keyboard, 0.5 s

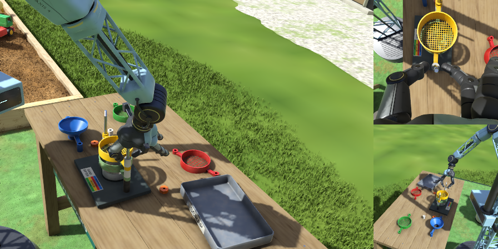R -102 720 962, -23 90 38, 86 0 52, 28, tips 0 -28 176, 30 122 159, 0 24 178, -30 119 162. Base. Camera 1652, 6 52 85, 99 -12 0

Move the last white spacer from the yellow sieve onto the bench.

> f13 x14 thumb 0 8 0 middle 0 -8 0
